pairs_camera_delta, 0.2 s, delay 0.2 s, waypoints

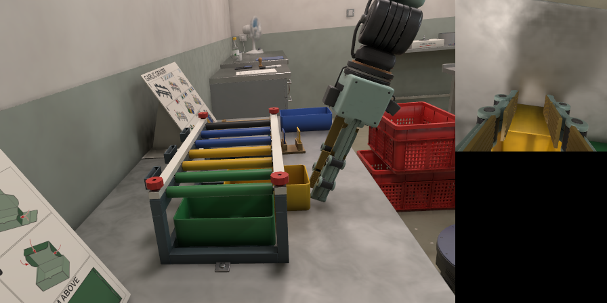R 200 71 777, -29 89 35, -11 34 -94, 45. Base. Camera 372, -9 -94 -32

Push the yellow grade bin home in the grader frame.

position x=-58 y=+3 z=+8 rotation rx=-0.1 ry=+3.1 rz=+0.0 | base forward=+0 left=+0 turn_left=+0.0
